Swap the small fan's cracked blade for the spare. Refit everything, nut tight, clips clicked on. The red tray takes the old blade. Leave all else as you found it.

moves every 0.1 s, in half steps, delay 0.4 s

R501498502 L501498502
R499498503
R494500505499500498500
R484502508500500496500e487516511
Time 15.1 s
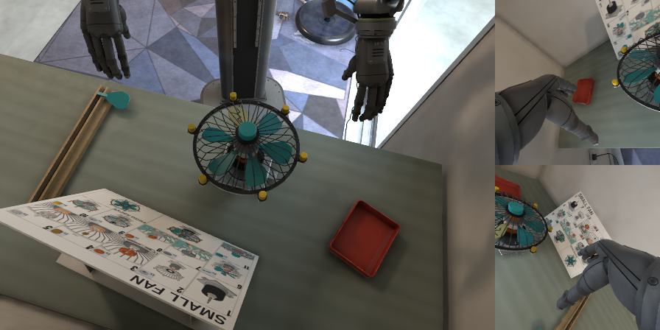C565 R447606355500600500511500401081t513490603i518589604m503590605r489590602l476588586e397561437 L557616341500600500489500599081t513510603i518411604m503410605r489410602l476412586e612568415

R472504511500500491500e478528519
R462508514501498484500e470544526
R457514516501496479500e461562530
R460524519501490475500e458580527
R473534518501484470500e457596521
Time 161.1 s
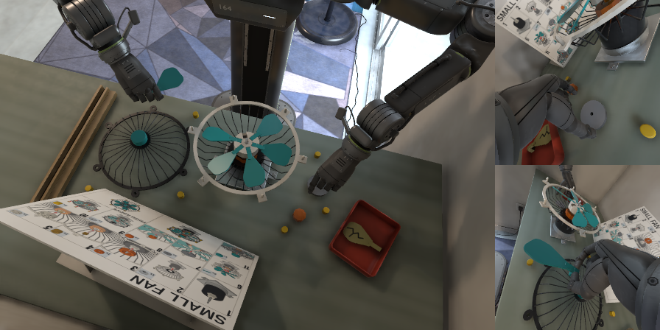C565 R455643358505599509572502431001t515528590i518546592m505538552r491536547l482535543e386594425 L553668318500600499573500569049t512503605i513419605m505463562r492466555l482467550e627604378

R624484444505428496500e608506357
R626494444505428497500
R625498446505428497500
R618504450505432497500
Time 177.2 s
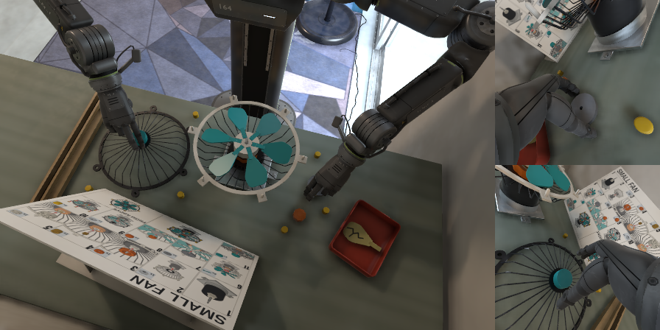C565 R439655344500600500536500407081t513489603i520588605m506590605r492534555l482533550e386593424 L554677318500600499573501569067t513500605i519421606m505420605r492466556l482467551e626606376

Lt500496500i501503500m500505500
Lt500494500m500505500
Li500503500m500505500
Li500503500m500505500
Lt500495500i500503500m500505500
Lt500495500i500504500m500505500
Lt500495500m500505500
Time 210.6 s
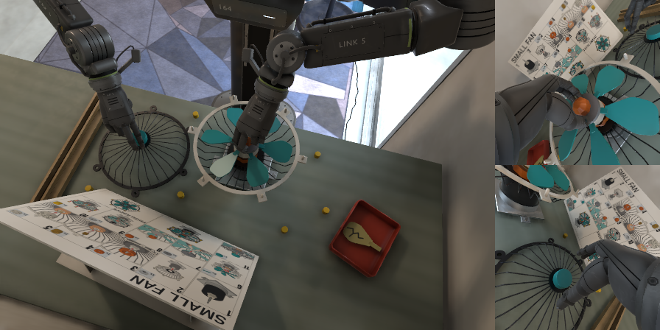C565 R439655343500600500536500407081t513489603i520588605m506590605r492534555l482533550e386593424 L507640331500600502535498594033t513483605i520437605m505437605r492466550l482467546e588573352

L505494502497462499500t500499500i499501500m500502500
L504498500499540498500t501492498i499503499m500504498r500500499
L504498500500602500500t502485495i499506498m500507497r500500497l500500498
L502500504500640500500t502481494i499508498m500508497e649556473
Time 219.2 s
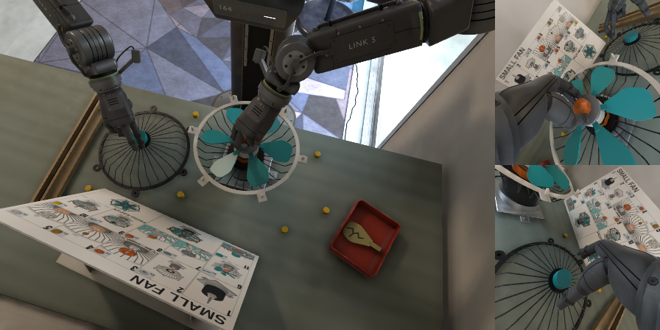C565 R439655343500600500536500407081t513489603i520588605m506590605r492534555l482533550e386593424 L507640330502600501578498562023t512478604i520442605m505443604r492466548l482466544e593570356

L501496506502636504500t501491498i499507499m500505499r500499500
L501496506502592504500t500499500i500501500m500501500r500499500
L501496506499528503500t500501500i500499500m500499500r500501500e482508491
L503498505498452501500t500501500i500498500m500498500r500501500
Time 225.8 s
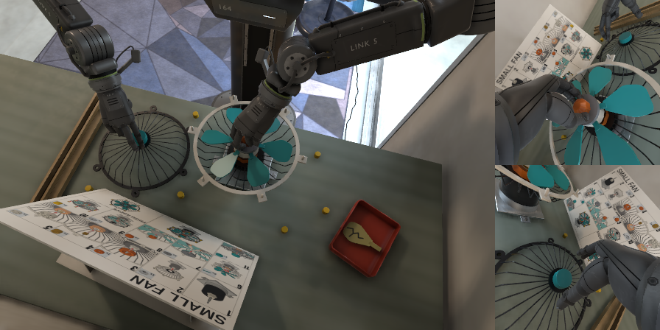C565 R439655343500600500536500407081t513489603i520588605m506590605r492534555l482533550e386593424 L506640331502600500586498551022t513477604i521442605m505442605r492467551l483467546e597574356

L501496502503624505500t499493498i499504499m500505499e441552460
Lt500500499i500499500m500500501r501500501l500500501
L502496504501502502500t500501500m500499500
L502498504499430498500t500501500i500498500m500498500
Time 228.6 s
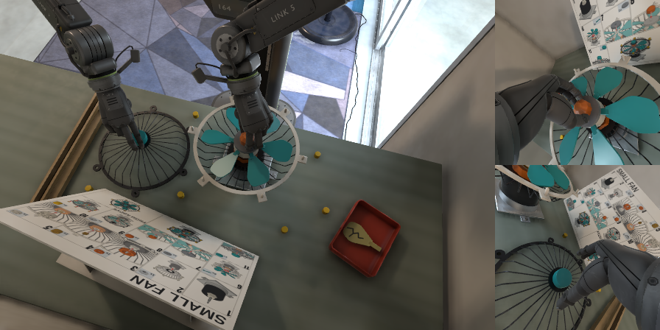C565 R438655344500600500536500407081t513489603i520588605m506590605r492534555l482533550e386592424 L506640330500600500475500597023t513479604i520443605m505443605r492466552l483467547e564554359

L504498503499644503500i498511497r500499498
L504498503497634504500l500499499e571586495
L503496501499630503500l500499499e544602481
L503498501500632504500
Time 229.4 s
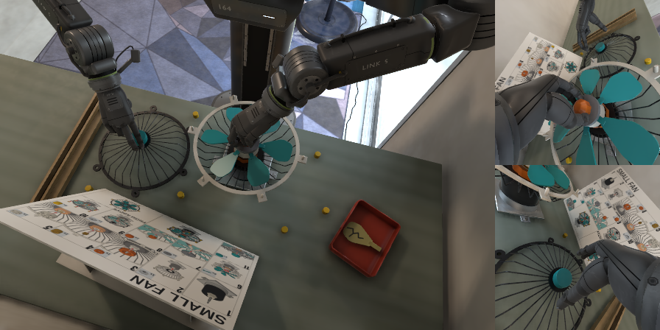C565 R439655344500600500536500407081t513489603i520588605m506590605r492534555l482533550e386592424 L506640330502600499598498518023t514478604i520443606m505442605r492465548l482466543e599582354

L502496504504512503500t500501500i500499500m500499500
L504498503500436500500t500501500i500499500m500498500e534480519
L504498503500388500500t499502500i500498500m500498500
L502498504501368502500t500503500i500497500m500498500e546434540
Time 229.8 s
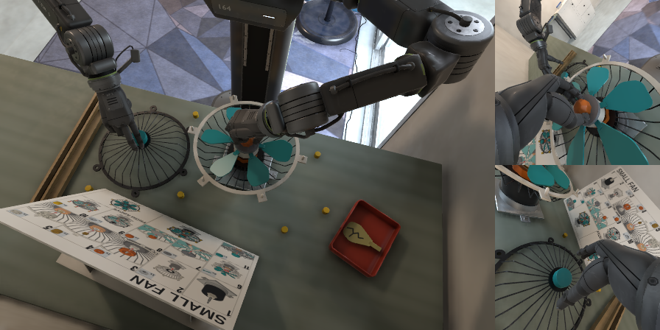C565 R438655343500600500536500407081t513489603i520588605m506590605r492534555l482533550e386593424 L506640330500600499586499449024t514479604i521442606m505442605r491465548l482466543e592592348

L502498504500366504500t499504500i499496499m500497499r500500502l500500501
L500498504500368504500r500502502l500500503e503432525
L498496505500370504500i499499499m500499500r499500504e487464506
L497496504499364503500r499500504l501501505
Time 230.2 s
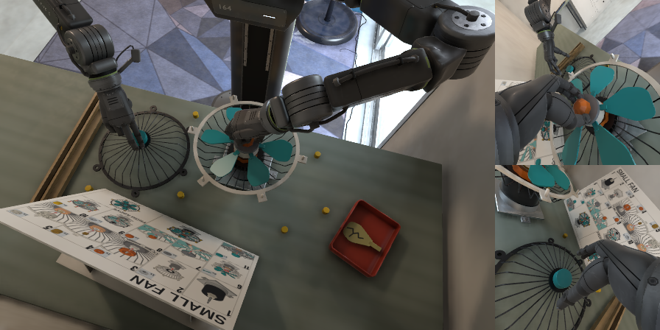C565 R439655344500600500536500407081t513489603i520588605m506590605r492534555l482533550e386592424 L507640330502600499599498483029t514480604i521439606m505439606r492466548l482466544e596590350

L498496501499354503500i500501500
L497496499497348504500l501501502e391444477
L496496502496344502500t500499500m501501500r500500502l500500501e349400495
L498496501497342499500t500495500i500504500m501505500e314366528
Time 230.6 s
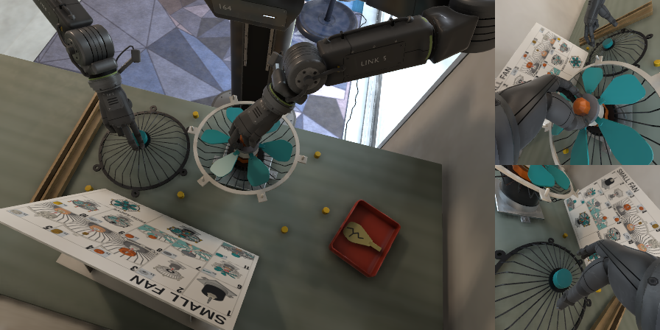C565 R439655344500600500536500407081t513489603i520588605m506590605r492534555l482533550e386592424 L507640331502600501578498563034t513484604i520437605m505437605r492466552l482467547e598579355

L503496501496342497500e298368555
L504494500496376497500i500505500m500505500e341408552
Lt499496500i500504500m500501500
L504496500497504499500t500499500i500501500m499502499
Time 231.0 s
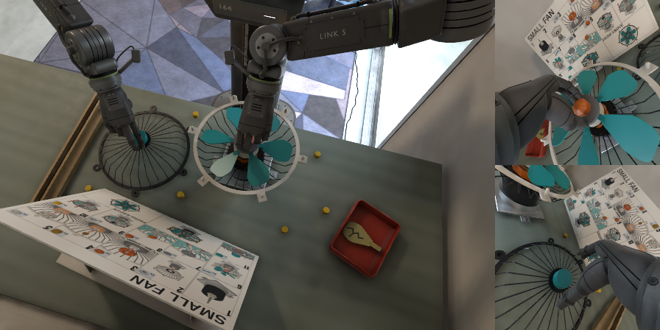C565 R439655343500600500536500407081t513489603i520588605m506590605r492534555l482533550e386592424 L506641331499600502503498600032t513483604i520438605m506438605r492466555l482468550e577565353

L504498500499574498500t501492498i499503499m499506498r500500499l500500499
L504498503499624498500t502485496i499506499m499509497r500500497l501500498e621532484
L504498505500648500500t501481494i499507498e662572473
L504498503500656500500t498481494i499508498m500508497l501500498e674592478
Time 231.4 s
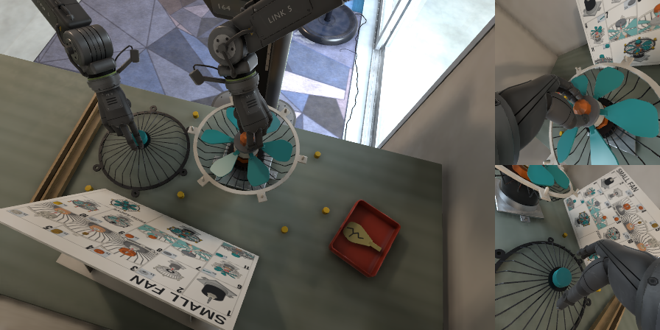C565 R438655343500600500536500407081t513489603i520588605m506590605r492534555l482533550e386592423 L506640330499600500454500589027t512480605i520441605m506440606r492466555l482467550e559554359

L505498502498658501500t497483495m500509497r500500498l501500498e659600490
L505496502496652502500r500500498e624590500
L503496501497642504500t496484495r500500498l500500498
L502496499497634504500e561594488
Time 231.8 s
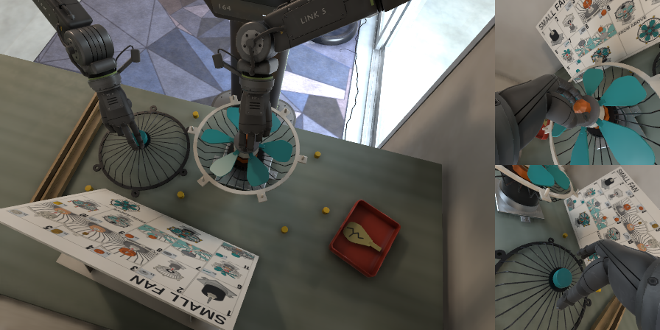C565 R439655343500600500536500407081t513489603i520588605m506590605r492534555l482533550e386592424 L506640331501600501527498596022t516477604i520442605m504442605r492466553l483467548e580561356

L502496499499632503500t495485495i499509498m501510497r500500498l500500498
L502496499500636504500
L502496499502642504500
L501496502504646503500t491485495i499510498r500499498l500499499
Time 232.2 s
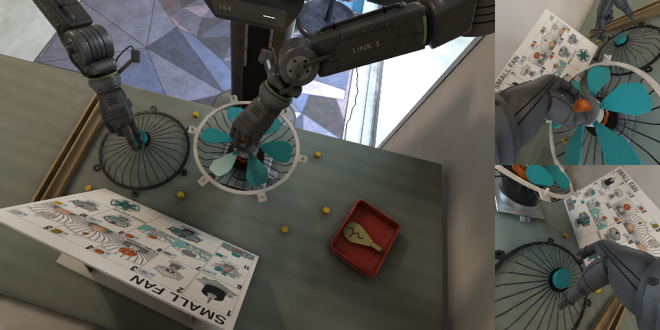C565 R439655343500600500536500407081t513489603i520588605m506590605r492534555l482533550e386592424 L507640331502600500584498554022t516476604i520442605m504442605r492467551l483467546e595572356

L500496504502612504500
L501496506502566504500t486486495
L502496504502528504500
hold
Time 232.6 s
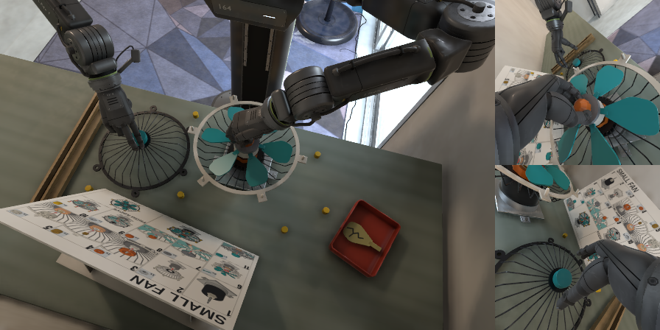C565 R439655343500600500536500407081t513489603i520588605m506590605r492534555l482533550e386592424 L506640330502600499596498470021t521476604i519441605m504443605r492467549l482467544e595590350

Li500505498m501510496r500499499l500499499
hold
hold
L500500500
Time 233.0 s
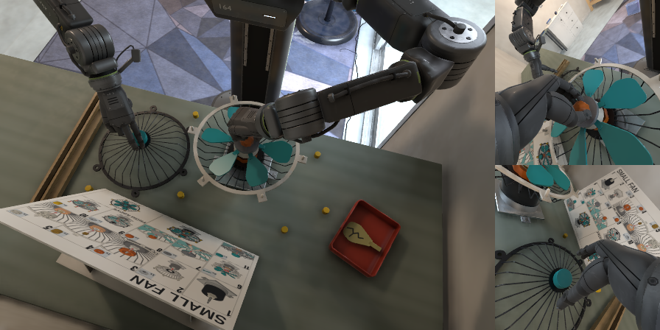C565 R439655344500600500537500407081t513489603i520588605m506590605r492534555l482533550e386592424 L507640331500600500583500445019t519475604i519445605m504442606r492466548l482466544e592593348

Lt488486495i500504499r499499500l500499500
hold
hold
Lt491487496i499502500m500509497
L498498496t494494499i500501500m500505499
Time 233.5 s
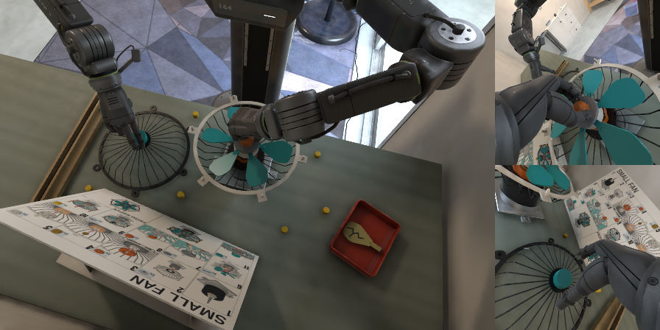C565 R439655344500600500536500407081t513489603i520588605m506590605r492534555l482533550e386592423 L507640331499600500583500444019t519475604i520445604m505442605r492465547l482465543e591594347

L497496495499490498500t500501500i500500499m500500501
L497496495499448498500i500499500m500499500
L500498496499402498500t499502500i500498500m500498500e551462531
L501498497500370500500t498502500i500498500m500498499
L502496499499360503500t498503500i500498500m500498499
L502496504500362504500t496505500i499497500m500497499r500500502l501502502
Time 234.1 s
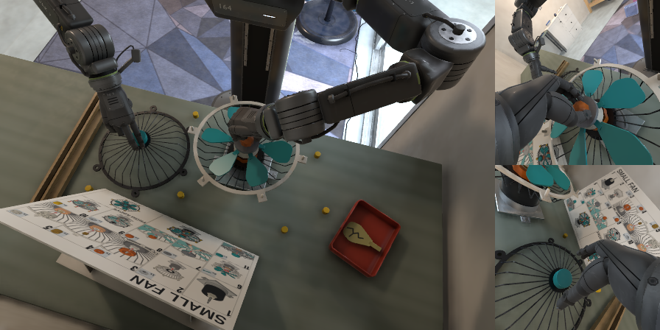C565 R439655344500600500536500407081t513489603i520588605m506590605r492534555l482533550e386592423 L507640331500600500584500446021t521477604i521445604m505441606r491464547l482464543e592593348

L501496506498368505500t495505500i499496500m500498500r500501503l500501502e499448516
L498496505500366504500t495504500i498496500r501503504l500501504
L498496501497358504500r500501505l500501502
L496496500497350504500t498501500i499500500l501502503e404452475
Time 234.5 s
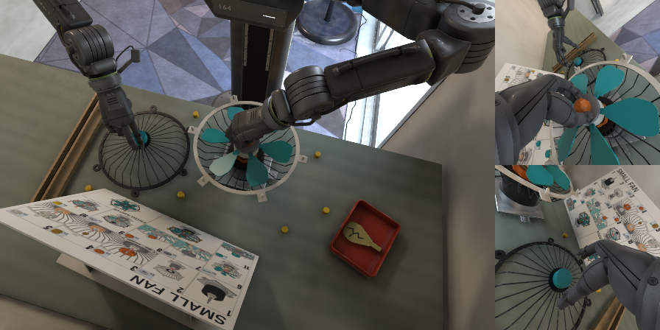C565 R439655343500600500536500407081t513489603i520588605m506590605r492534555l482533550e386592424 L507640330502600500599498514028t519480604i521440605m505439605r491464547l482465543e599583354

L496496500496344502500i500501500l501501503e362408489
L498496501496342502500t499496500i501504500m500505499r500500503l501500503e323370519
L500496500496342497500i501504500l500500502e298358551
L504494500496360497500t500496500i500504500m500505500e318390559
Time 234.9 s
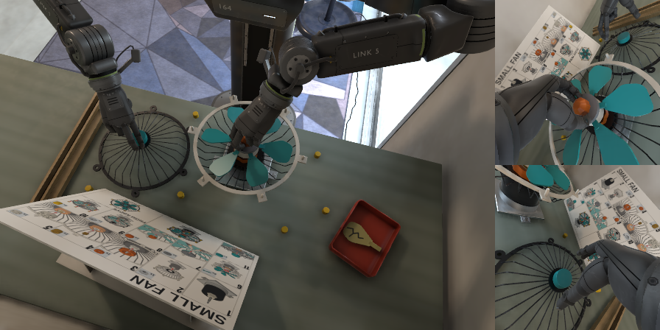C565 R439655343500600500536500407081t513489603i520588605m506590605r492534555l482533550e386592423 L507640331501600501561498579035t514484604i519436605m505437605r492466552l482466546e592576353

L504494500496406497500t500496500i500504500m500499500
L503494501497452499500i500504500m500499500
Lt500501500i500499500m500501500
Lt501490497i499504499m500507498r500500499
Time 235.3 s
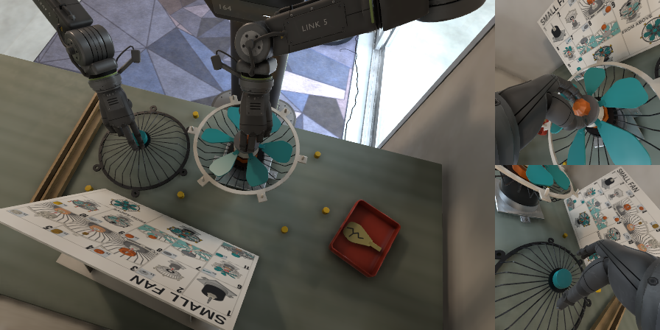C565 R439655343500600500536500407081t513489603i520588605m506590605r492534555l482533550e386592424 L506641331499600502478498598028t513481604i520439605m505440605r492466556l482467550e564556357

Lt503476492i498511497m499513496r500500497l501500498
Lt504468487i498515495m499515493
L503498501t504468486i498516495m499515494
L503498501500502500500t504467486i498516495r500500498l501500498
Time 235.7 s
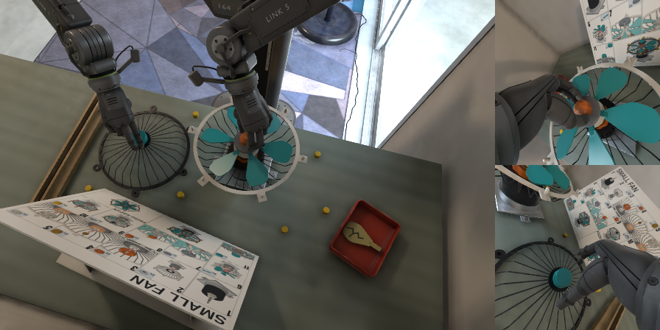C565 R439655343500600500536500407081t513489603i520588605m506590605r492534555l482533550e386592423 L506640330500600500450500587028t512481604i520441605m505440605r492466556l482467550e557553360

L503496501500522500500r500500498
L503496501500548500500t504468485r500500498l500500498
L503496501500570500500r500500498l500500498e556496502
L503498501500582500500e574508497
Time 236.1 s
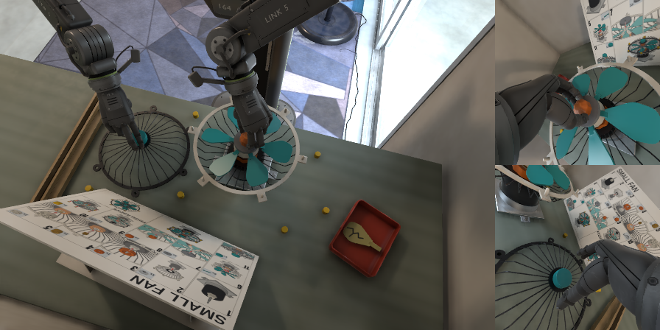C565 R438655343500600500536500407081t513489603i520588605m506590605r492534555l482533550e386592424 L506640331500600500450500587022t512478604i520443605m504444604r492466553l482467548e556553360

L501496502500586500500t499468485r500500498l500499498e596534483
L498496501500586500500e609554474
L500500500500494500500t492469486i500518494m502511495r500499498e492498502
hold
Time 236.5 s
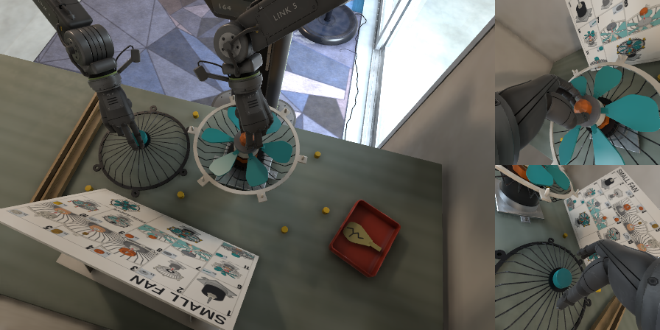C565 R439655344500600500537500407081t513489603i520588605m506590605r492534555l482533550e386592423 L507640331500600500474500597021t517478604i519442605m503445604r492466551l482467545e564553360

Lt488468485m501509496l500499499
hold
hold
L498500501t492472488i499515496m501510495r500499499
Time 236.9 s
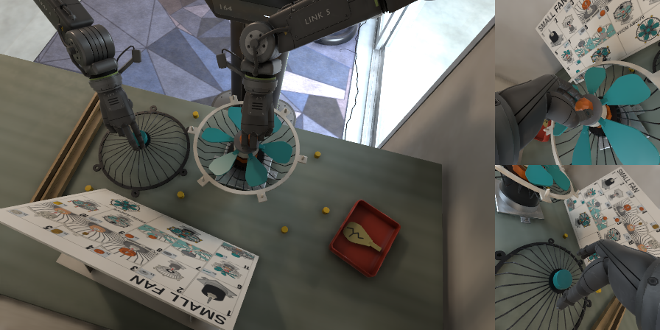C565 R439655343500600500536500407081t513489603i520588605m506590605r492534555l482533550e386593424 L507640330501600500500500600020t523477604i519442605m504447604r492466549l482466544e569555359

L496500500t496488497i499506499m501504499
Lt501500500i500499500m500499500r500500501
Lt500501500m500499500r500501501
L496500500t500501500i500498500m500498500
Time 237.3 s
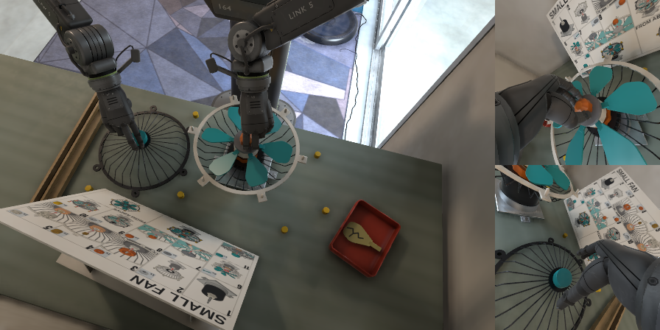C565 R439655344500600500536500407081t513489603i520588605m506590605r492534555l482533550e386593424 L507640331501600500488501599021t518477604i520442605m504446604r492466548l482466543e566554360

Lt500501500i500498500m500498500
Lt500504500i500495500m500496500l500500501
Lt497510499i500491500m501490500r500500502
Lt495509500i500493500m502490500r500499504l500501504
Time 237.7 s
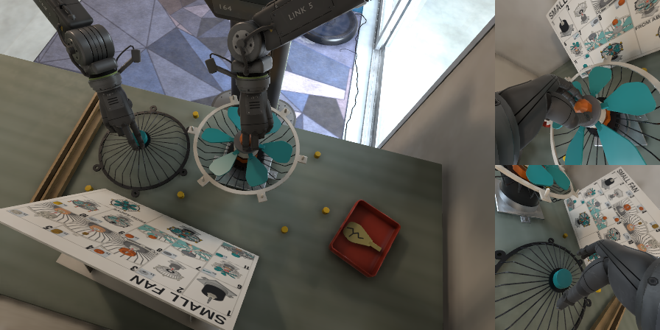C565 R439655343500600500536500407081t513489603i520588605m506590605r492534555l482533550e386593424 L506640330501600500489500599026t519480604i520440605m503444605r492466548l482465543e566554360

Lt495505500i500497500m502493500r500500504l500501503
Li500501500r500500503
Rt500502501i500497501m500497500 Ll501501503
Rt500508501i500491501m500492500 Li500501500r500500502
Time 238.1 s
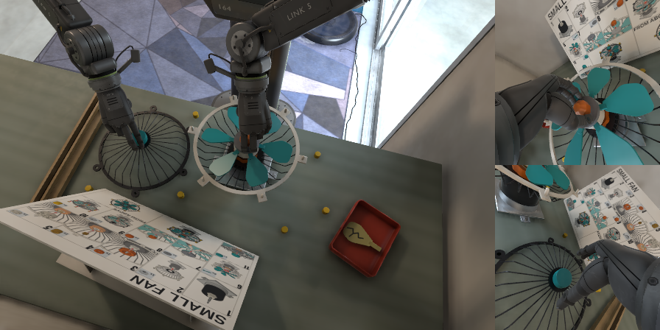C565 R438655344500600500536500407081t513489603i520588605m506590605r492534555l482533550e386593424 L506640330501600500489500599041t516488604i520432605m504435605r492466550l482466544e566554360

Rt500511501i500488500m500488500 Lt499500500
Rt500512501m500488500 Ll500500501
Rt500505500i500496498m500495500 Lr500500501l500500501
Rt500505500i500501499m500495500
Rt500501500i500499500m500499500
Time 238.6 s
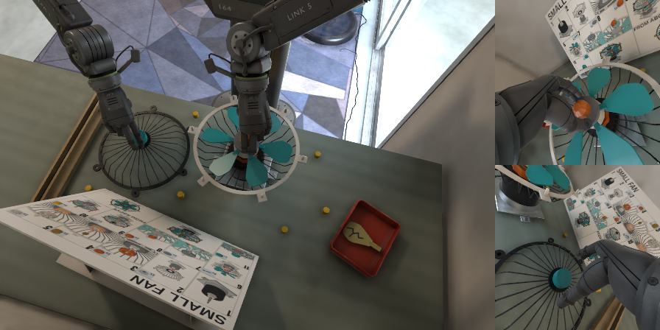C565 R439655343500600500536500407076t513494604i520582607m506585605r492534555l482533550e386593424 L506640330501600500489500599044t513489604i520433605m505432605r492466554l482467549e566554360

Rt500506500i500496500m500496499r500500499l500500499
Rt500501500i500499500m500499500r499500500l501500500
Rt500506500i500497500m500497500r500500499
Rt500499500i500501500m500500501r500500501l500500501 L504496503
Ri501500500 L504482503
Ri500501500m500501500 L505466502500504500500t500497500i500502500m500502500
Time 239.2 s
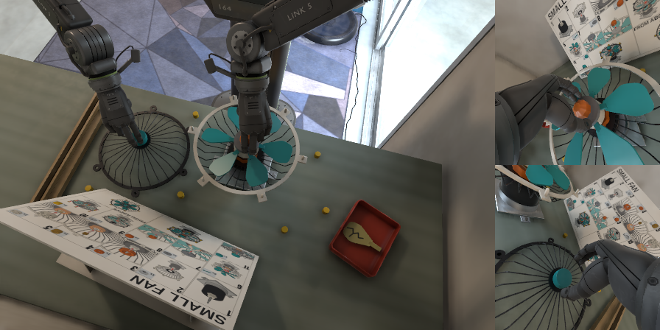C565 R439655343500600500536500407055t513506605i520573605m505573605r491534555l482533550e386593424 L506640330501600500489500599044t513489604i520433605m505432605r492466555l482467550e566554360

Rt500499500 L518452505500516500500t500495500i500505500m500504500
L536446509500534500500
L562458512501558502500t500495500i500505500m500504500e643528515
L581478516501578502500t500496500m500504500e686578508
L594498519501590502500t500498500i500501500m500501500e708626513
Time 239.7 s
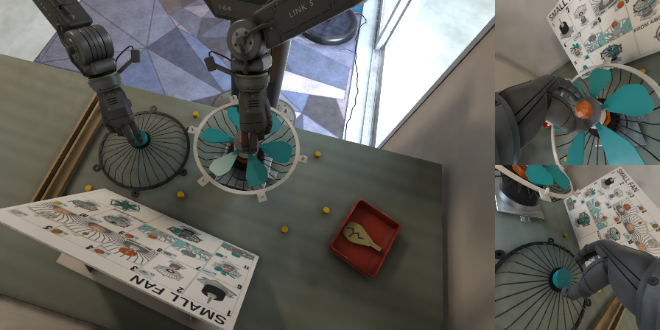C565 R439655343500600500536500407055t513505605i520573605m505573606r492534556l482533550e386593424 L506637330501600500490500600042t513488604i520434605m505433605r492466555l482467550e569552361

L600508518500594500500t501487497i499506499m500506499r500500499l500500499e698650533
L600512518499594498500t500499500i500501500m500500501r500501500l500500501e675648558
L598514519499594498500t501486497i499507499m500507499r500500499l500500499e645642574
L598514519500594500500t499505502i501498501m500499501r500500501l500500501
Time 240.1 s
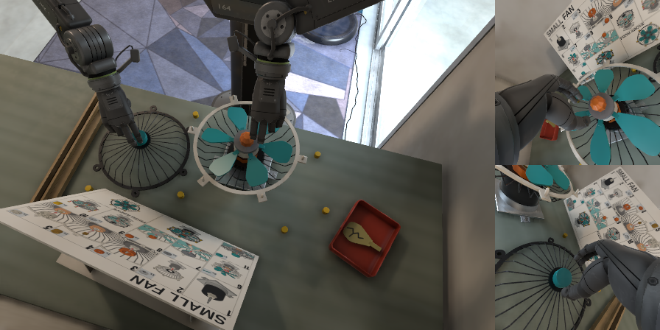C565 R438655344500600500536500407055t513505605i520573605m505574605r492534556l482533550e386592424 L516631332501600500524499597031t513482604i520439605m505438605r492466555l482467550e596561364

L598514519500596500500t499505501
L597514517500596500500
L594520519500594500500i500498500
L581544516501584502500
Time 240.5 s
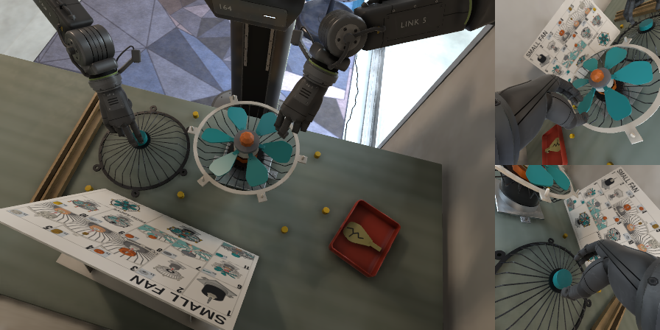C565 R439655343500600500536500407055t513505605i520573605m505574605r492534556l482533550e386592424 L532633336501600500570499571018t514474603i519444605m505442605r492466554l482467550e622585374

L567572514501570502500
L545602510502546499500
L525618506501526497500
L513616505499512498500
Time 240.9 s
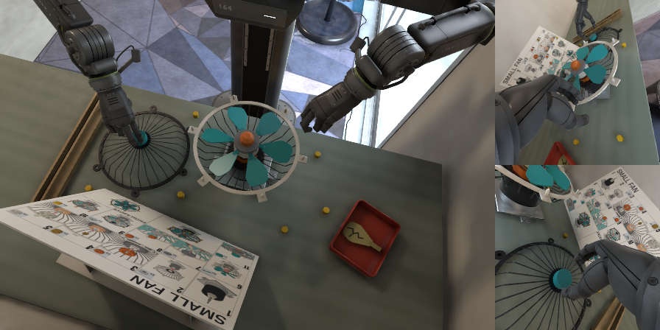C565 R439655343500600500536500407055t513505605i520573605m505574605r492534556l482533550e386592424 L546636338501600500595499532028t512481604i520441606m505440605r492466555l482467550e630596384

L507606505499506498500
L506582504500504500500
L504560503
L502534504
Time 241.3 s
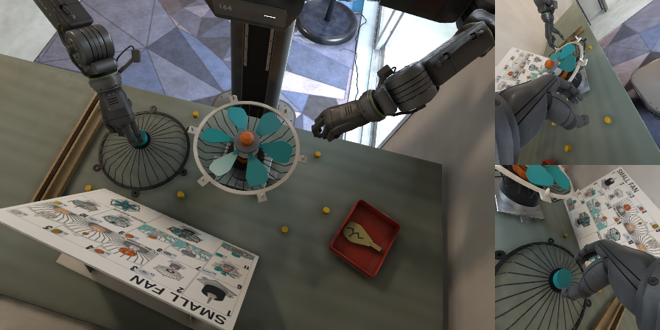C565 R439655343500600500536500407055t513505605i520573605m505574605r492534556l482533550e386592423 L555653340500600500600500500028t512481604i520440605m505440605r492466555l482467550e632602387

L501516502
hold
hold
hold
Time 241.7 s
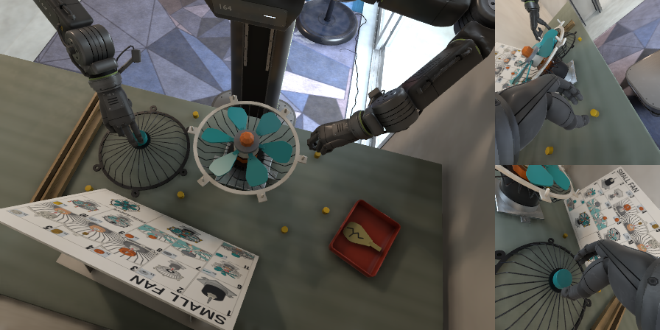C565 R439655343500600500536500407055t513505605i520573605m505574605r492534556l482533550e386592423 L556666340500600500600500497028t512481604i520440605m505440605r492466555l482467550e631603385

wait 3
L499498503
hold
hold
R499512503t500502500i500498500m500498500r500500499 L499498503
R500526504t500512499i500494500m500494499r500500498l500500498
R500538504t500503500i500498500m500498500r500500499l501500500
R499540503t500498500i500501500m500501500
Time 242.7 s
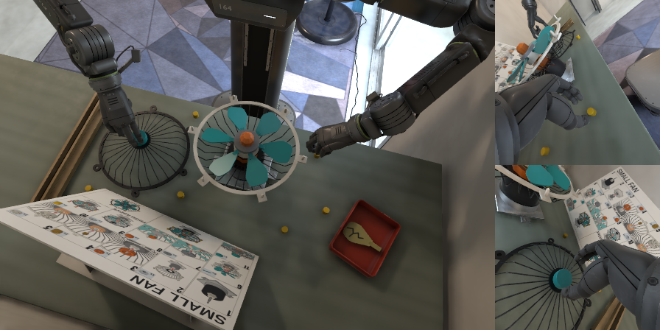C565 R439655343500600500536500407055t513505605i520573605m505574605r492534556l482533550e386592423 L556668340500600500600500497028t512481604i520440605m505440605r492466555l482467550e631603385

R499538503r500500501l500500501
R499532503
R499520503
R501510502
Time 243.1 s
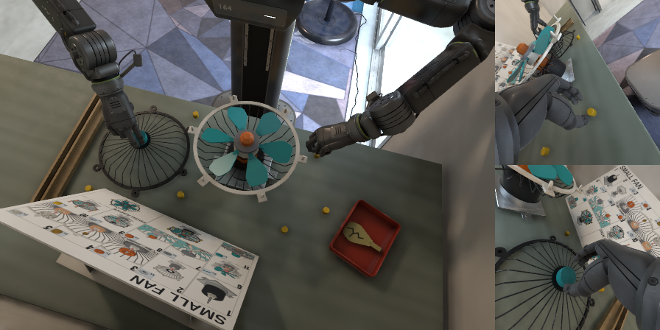C565 R439660344500600500536500407048t513510605i520571605m505571605r492534555l482533550e386594423 L556668340500600500600500497028t512481604i520440605m505440605r492466555l482467550e631603385

hold
Rt500503500i500497500m500497500
Rt500505500i500495500m500495500
Ri500495500m500495500
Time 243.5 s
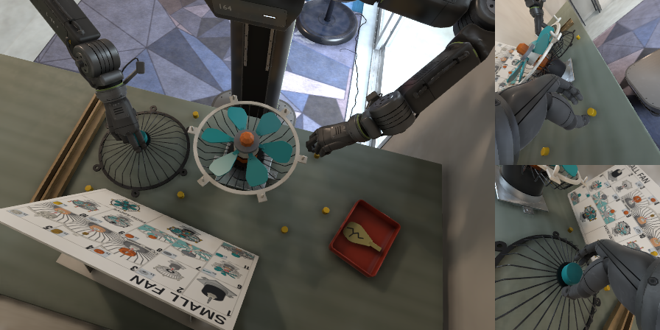C565 R439664344500600500536500407053t513507605i520572605m506572605r492534556l482533550e386596422 L556668340501600500600500497028t512481604i520440605m505440605r492466555l482467550e631603385

Rt500504500i500495500m500495500
Rt500504500i500495500m500495500
Rt500504500i500495500m500495500
Rt500504500i500495500m500495500
Rt500504500i500495500m500495500
